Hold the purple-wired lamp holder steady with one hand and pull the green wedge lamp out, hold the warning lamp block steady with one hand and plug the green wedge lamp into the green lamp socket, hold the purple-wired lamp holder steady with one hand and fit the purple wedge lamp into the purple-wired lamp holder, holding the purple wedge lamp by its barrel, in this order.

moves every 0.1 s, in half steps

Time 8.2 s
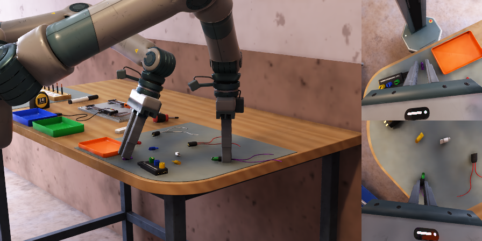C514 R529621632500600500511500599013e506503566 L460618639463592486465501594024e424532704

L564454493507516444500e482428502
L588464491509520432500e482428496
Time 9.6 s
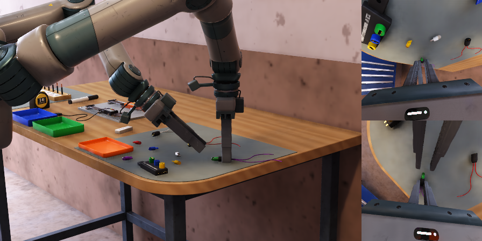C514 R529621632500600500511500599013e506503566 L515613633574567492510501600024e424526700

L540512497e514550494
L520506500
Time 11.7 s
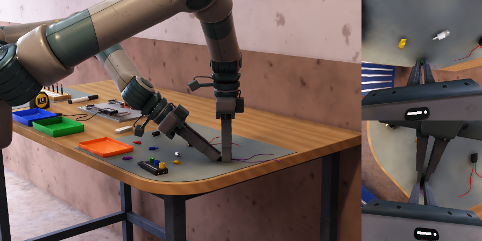C514 R529621632500600500511500599013e506503566 L523619633576564492510500599009e427540700

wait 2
R498498500 L496498500
R500498500 L494498500
L492500500
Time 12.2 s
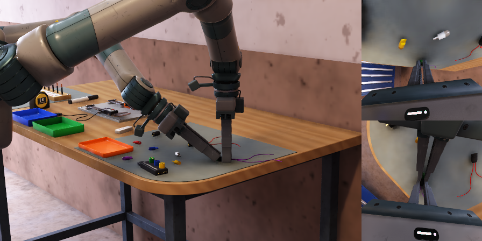C514 R529621632500600500511500599013e506504566 L523619633576564492510500599009e427540700

R502496500 L488500500
R504496500 L486500500
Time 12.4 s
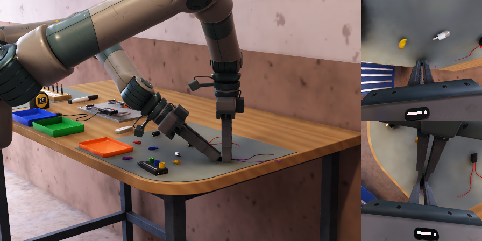C514 R529621632499600500511500599013e506504566 L523619633577564492510500599009e427540701

L482500500
L480500500
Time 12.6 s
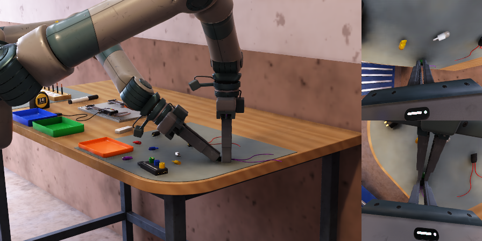C514 R529621632499600500511500599013e506504566 L523619633577564492510500599009e426540701

L478500500
R502496500 L476500502
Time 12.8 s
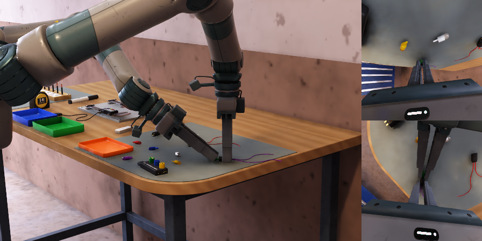C514 R530621632499600500511500599013e506504566 L521619633577564492510500599009e426540701

R496498500 L478498504
R492498500 L478496504
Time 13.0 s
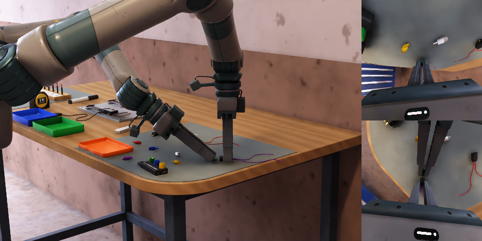C514 R530621632500600500511500599013e506504566 L520620633576564492510500599009e426540702

L480496502
L484496502
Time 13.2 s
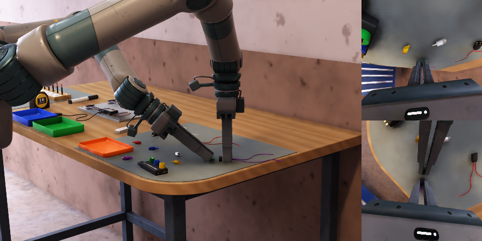C514 R529621632500600500511500599013e506504566 L518619633576564492510500599009e425539703

hold
hold
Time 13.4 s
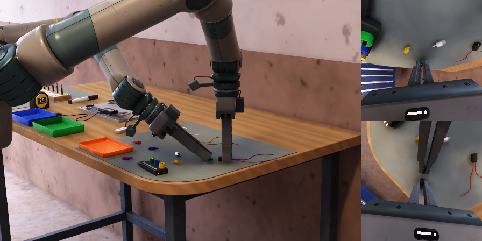C514 R529621632500600500511500599013e506503566 L517619633576564492510500599009e425539704

hold
R496498500500500500539
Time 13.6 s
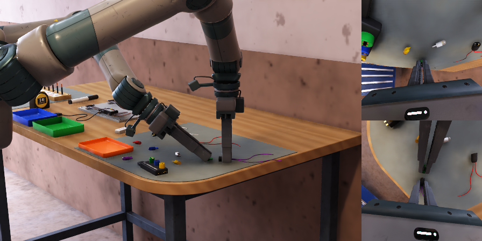C514 R529621632500600500511500599013e506503566 L517619633576564492510500599009e425539704

hold
hold
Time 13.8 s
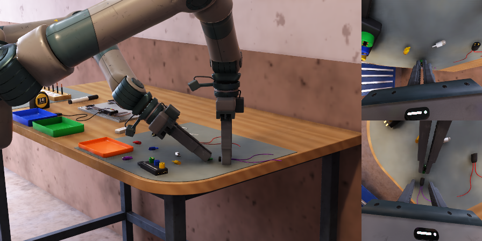C514 R529621632500600500511500599052e506504566 L517619633576564492510500599009e425539704

hold
R498496500 L496496500
R498484500 L488490502
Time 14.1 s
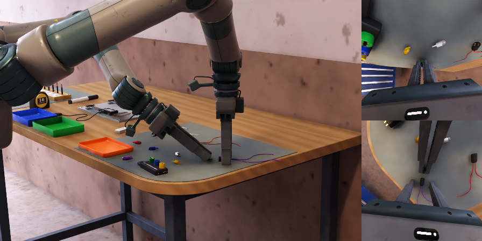C514 R529621632500600500511500599052e506504566 L517619633576564492510500599009e425539704

R498470500500498498500 L480480502498498500500
R494452496504486496500 L468470504486488502500
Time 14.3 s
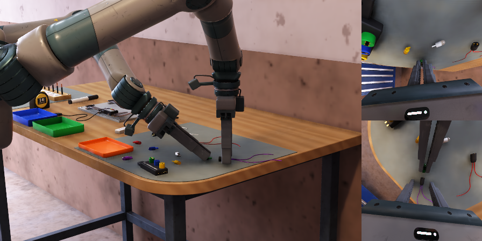C514 R529620632500600500510500599052e506503566 L516618633576564492510500599009e425539704

R488440492508472494500 L458464503472472504500
R482442486512456492500 L458464505454456507500
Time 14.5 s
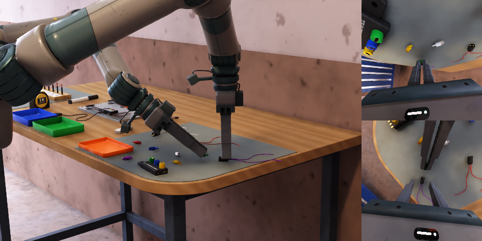C514 R529616631501600502505498600052e505501563 L514616634576565493505506600009e424538706

R474452480514444490500 L462470503442442509500
R468466472516438488500 L468476506434434509500
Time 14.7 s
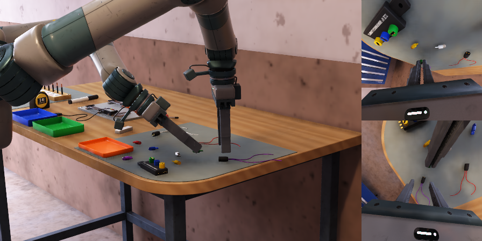C514 R527611630503600506491494599052e503500556 L510613634575565494490520597009e422541709

R464476468516436488500 L470480506430430509500
R462484465516436490500 L470482508430428507500
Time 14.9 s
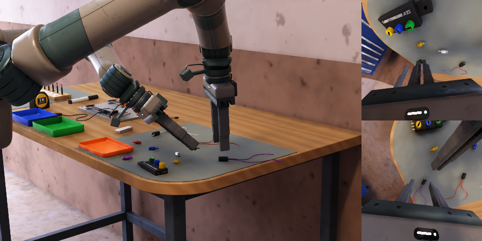C514 R525609627505599512473490596052e502501548 L508612634575566496472537588009e422547711

R460488465516436490500 L468482508430428507500
R458492465516438490500 L468484506430426505500
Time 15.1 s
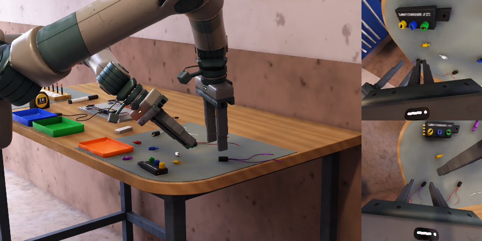C514 R523609625505599516461488591052e501504539 L506611635574567497459549577009e421553713

R456494467516438488500 L468484508432426505500
R454494467516438488500 L468486508432426503500
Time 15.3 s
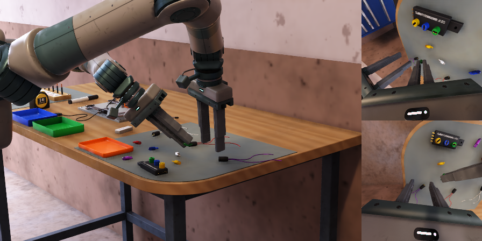C514 R519608622505597522442484580052e500508531 L503609635573568499441563551009e420560713

R454496469516436488500 L466486508432426503500
R452496471516436490500 L466488506432424503500
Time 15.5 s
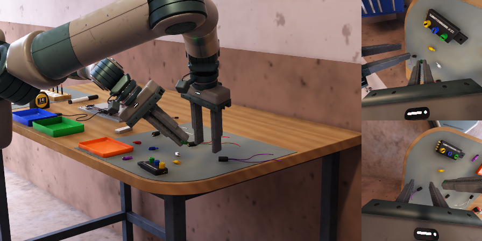C514 R516608619504596527428483568052e498513523 L501608636572569501433570525009e419566713

R450498475518436490500 L466490504432424501500
R448498477518436490500 L466492502434424501500e494576474
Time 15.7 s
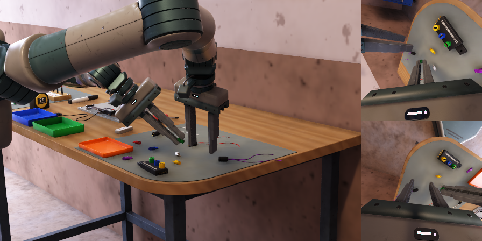C514 R512608617501595532417482553052e496519516 L498607636571570503430571498009e419573712

R448498479516436488500 L464494500434424499500e498546478
R448498483516436488500 L464494498434422499500e506510482
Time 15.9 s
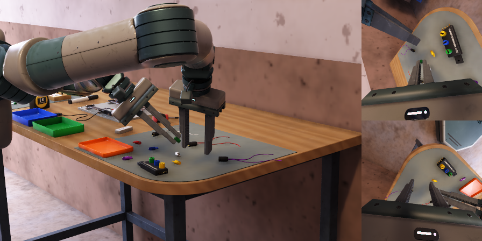C514 R508608616497593537409483537052e494527509 L496607636571571505433568471009e418578710

R446500485516436488500 L464496494434422499500e512480488
R446500487516436490500 L464498490434422497500e516466488
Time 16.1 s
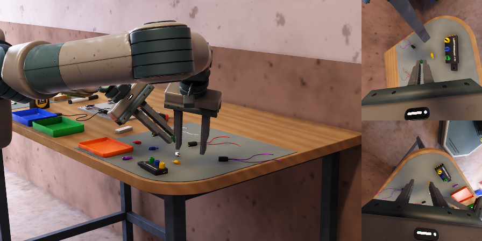C514 R504608614494591540403485520052e493533505 L493607636570571507443561445009e419578709

R446500487518436490500 L466500488436422497500e516464490
R446500489516436490500 L468500486436422495500e518460484
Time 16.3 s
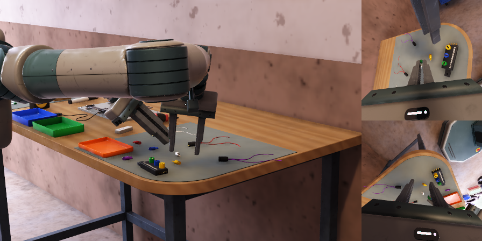C514 R500608613489590543401487502052e491540502 L491607635569572509457550425009e420575708

R444504489516436488500 L468502484436422495500e518460482
R446504491516436488500 L470502484438424495500e518456482
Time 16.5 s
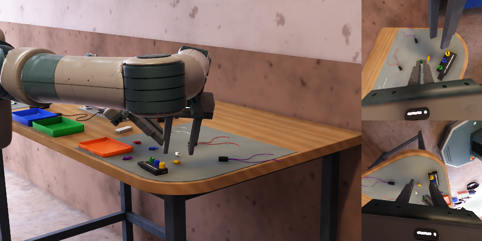C514 R496608612484588545402490484052e490545499 L488607633568573511475536410009e422572707

R446508491516438490500 L470502484442428495500e518452482
R452512491516446490500 L474502486450436495500e516450486
